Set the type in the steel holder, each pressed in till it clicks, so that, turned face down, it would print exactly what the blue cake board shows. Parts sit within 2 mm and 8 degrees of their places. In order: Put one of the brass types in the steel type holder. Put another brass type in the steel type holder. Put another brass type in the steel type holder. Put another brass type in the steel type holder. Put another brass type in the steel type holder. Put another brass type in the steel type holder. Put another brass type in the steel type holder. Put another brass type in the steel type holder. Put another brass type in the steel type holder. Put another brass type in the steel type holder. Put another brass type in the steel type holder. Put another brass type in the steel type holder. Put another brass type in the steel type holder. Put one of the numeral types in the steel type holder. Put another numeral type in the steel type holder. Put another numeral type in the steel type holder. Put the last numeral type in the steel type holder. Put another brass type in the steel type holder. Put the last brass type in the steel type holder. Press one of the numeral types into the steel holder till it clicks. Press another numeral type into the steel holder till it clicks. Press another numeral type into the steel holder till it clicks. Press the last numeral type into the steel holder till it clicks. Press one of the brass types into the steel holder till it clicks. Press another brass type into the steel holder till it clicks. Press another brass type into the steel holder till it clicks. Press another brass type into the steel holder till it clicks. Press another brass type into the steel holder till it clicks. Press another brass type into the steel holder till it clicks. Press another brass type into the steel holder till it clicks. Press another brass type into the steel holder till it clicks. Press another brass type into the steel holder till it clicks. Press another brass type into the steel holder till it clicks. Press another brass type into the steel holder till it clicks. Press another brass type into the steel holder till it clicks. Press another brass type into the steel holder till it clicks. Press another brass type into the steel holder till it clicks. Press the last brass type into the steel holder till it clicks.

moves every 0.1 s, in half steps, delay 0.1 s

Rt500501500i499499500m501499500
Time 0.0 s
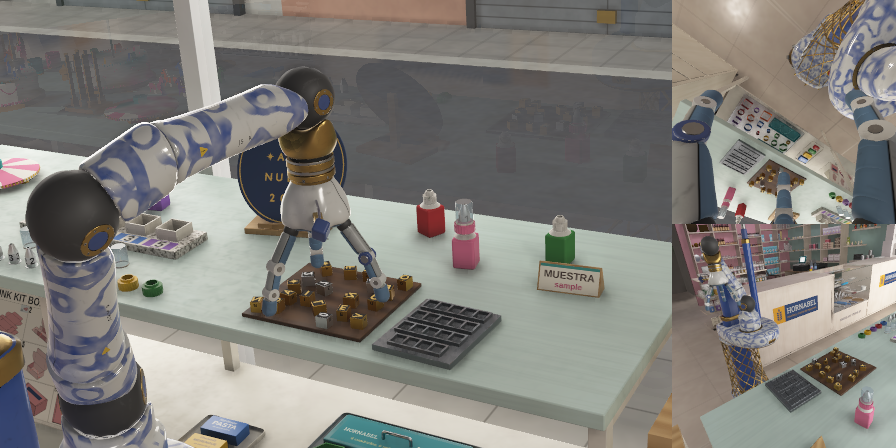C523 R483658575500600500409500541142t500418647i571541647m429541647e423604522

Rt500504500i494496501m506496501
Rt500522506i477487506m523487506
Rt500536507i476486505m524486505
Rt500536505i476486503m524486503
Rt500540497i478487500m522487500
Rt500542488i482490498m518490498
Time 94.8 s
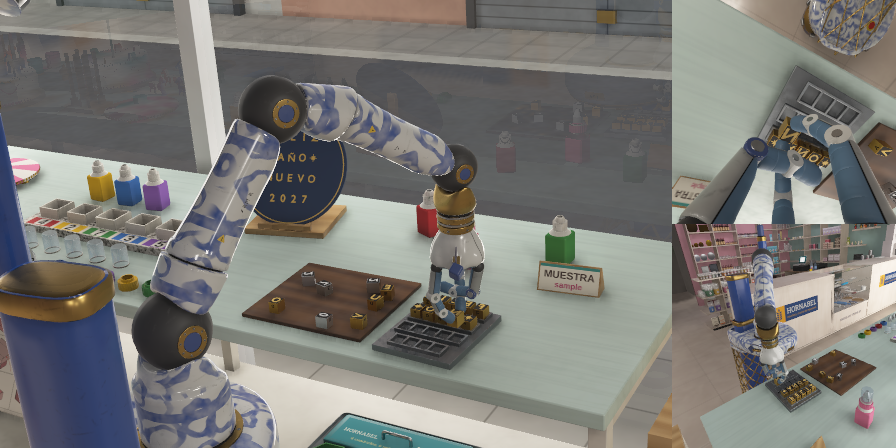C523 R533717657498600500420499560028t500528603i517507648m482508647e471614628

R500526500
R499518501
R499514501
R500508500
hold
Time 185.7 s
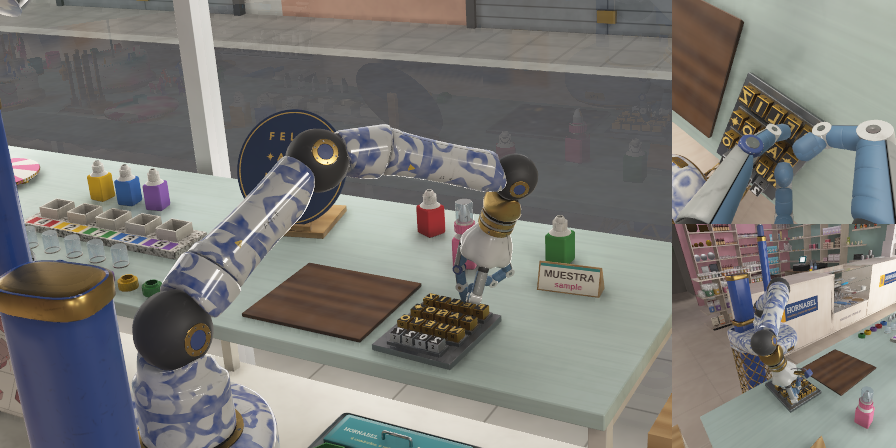C523 R540720680470593522575538445010t500500647i516510608m483510609e483641649

hold
hold
Rt500501500
R499524501
R499504501
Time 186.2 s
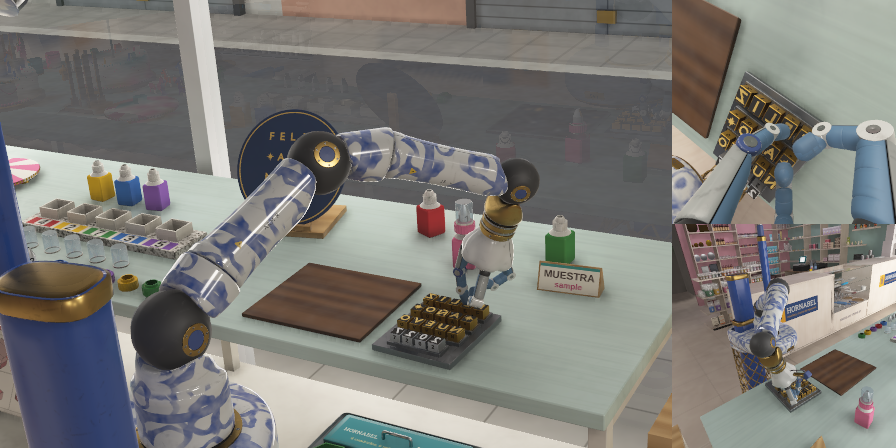C523 R540720680470593523575538445010t500499646i516510608m483510609e483641648

R503484500
R518482486
R532494475
R527524481
R511540494
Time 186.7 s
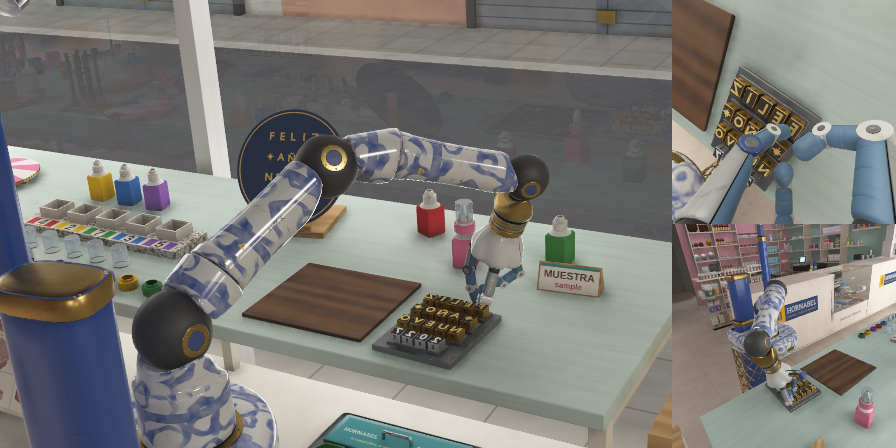C523 R545718676470593522575537445010t500500646i516510608m483510609e486642646

R501528499
R500528500
hold
hold
R500468500t500501501
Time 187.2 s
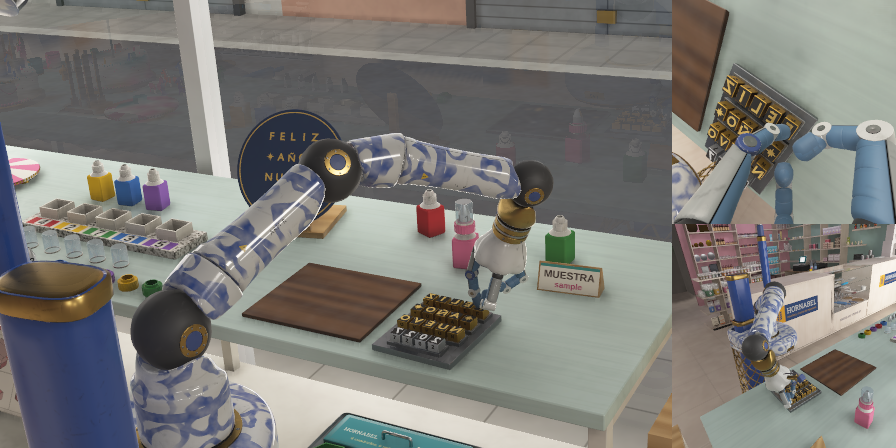C523 R545720676470593523575538445010t500500646i516510608m483510609e487644646

R499410501497498500500e485470492
R488370508498492496500e476456494
R471376512495486493500
R451416526491474486500
R430458537489462479500t500499500
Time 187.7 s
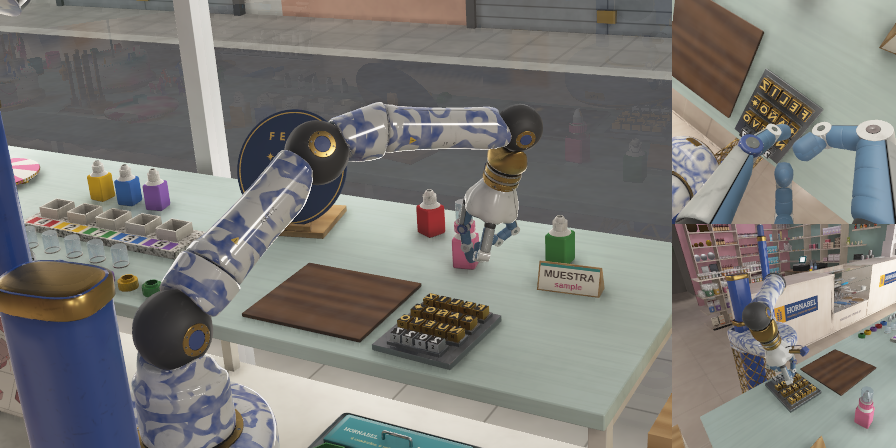C523 R540695679473595516582531452010t500501647i516510608m483510609e479633646

R412486545488454474500
R406494545488450471500
R409496542491450471500
R417498539494454473500
R439500529496468480500
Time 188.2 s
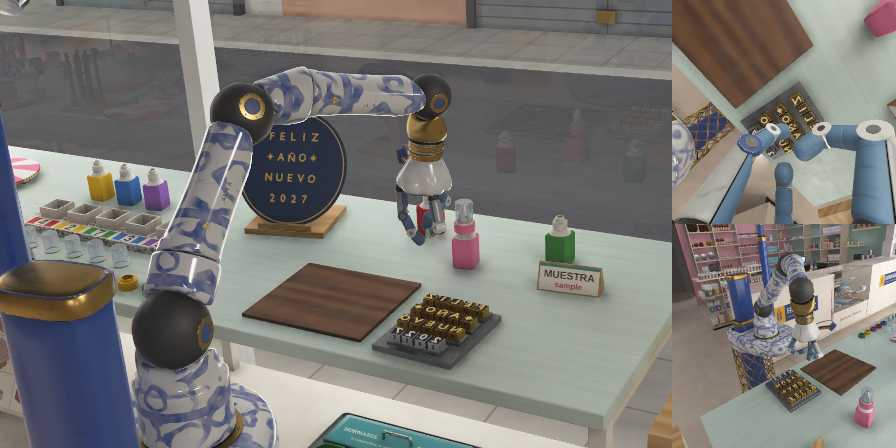C523 R518693689494600501599506491010t500500647i516510608m483510609e451618651

R462500519498480487500
R484500510500490494500e477496501
hold
hold
hold
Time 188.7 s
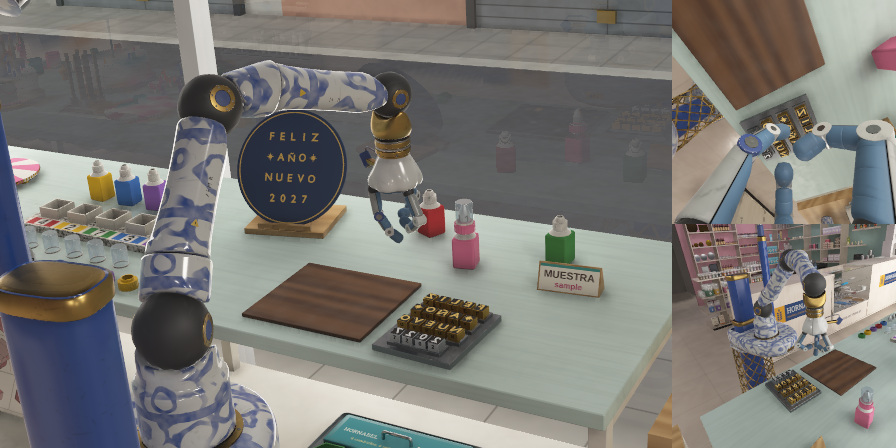C523 R513693692500600500600500500010t500500647i516510608m483510609e445616650

hold
Ri500500501
Rt500488504i503502511m497502510
Rt500462509i518510531m483510531
Rt500437504i540523537m460523537
Rt500441497i548527524m453527524
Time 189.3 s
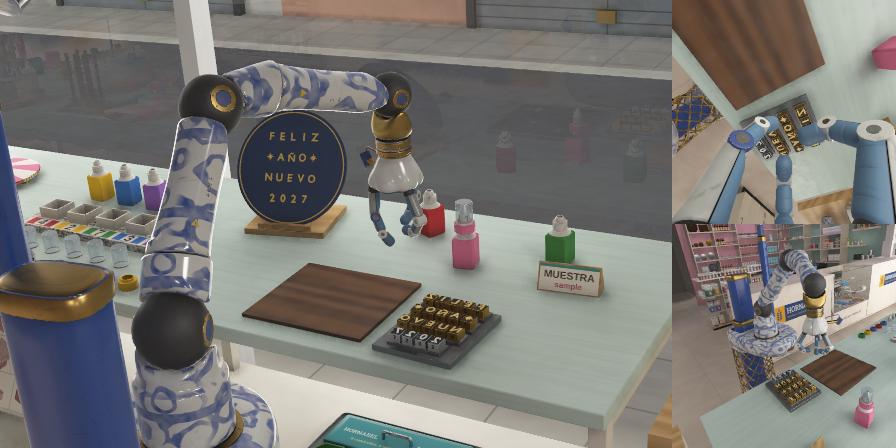C523 R513693692500600500600500500063t500462655i534520640m466520640e445616650

Rt500456491i533519508m467519508
Rt500478493i518511499m482511499
hold
Rm497502499
hold
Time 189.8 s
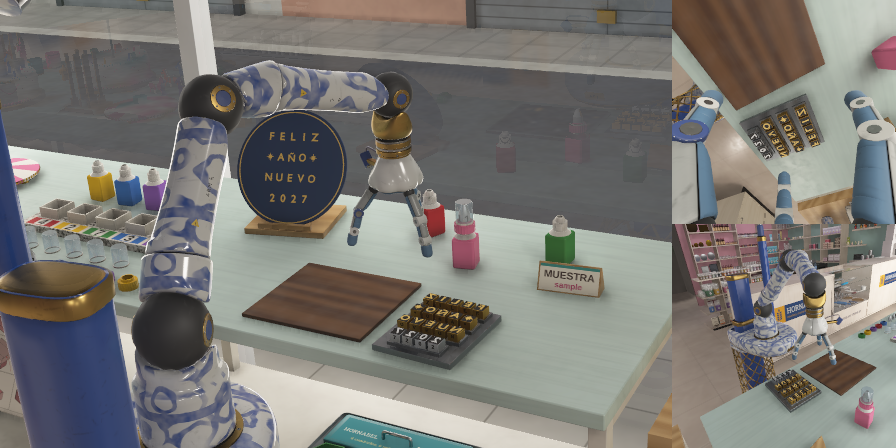C523 R513693692500600500600500500142t500418647i570541647m430541647e445616650

hold
hold
hold
hold
hold
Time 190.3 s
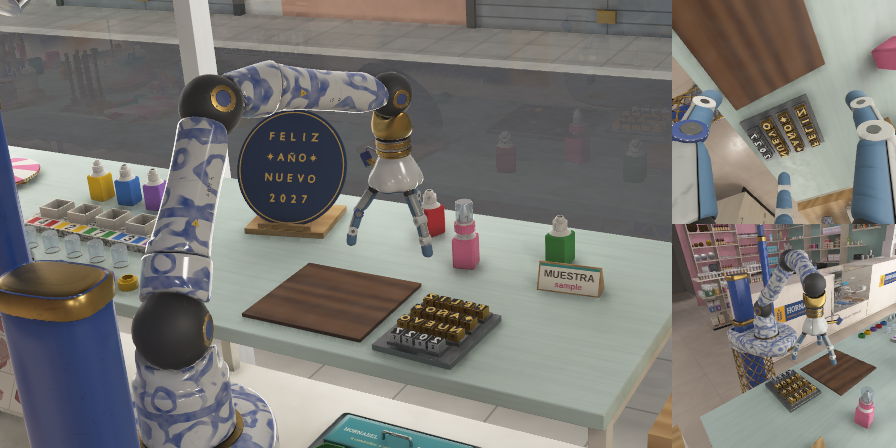C523 R513693692500600500600500500142t500418646i571541647m429541647e445616650

hold
hold
hold
hold
hold
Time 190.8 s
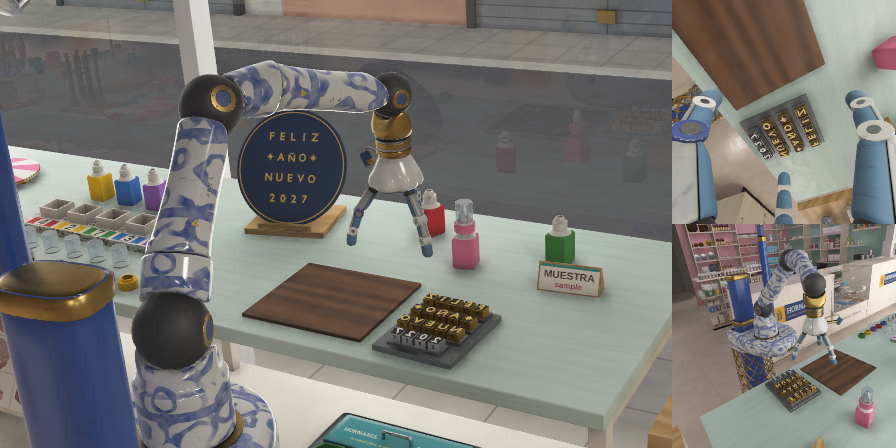C523 R513693692500600500600500500142t500418646i571541647m429541647e445616650

done
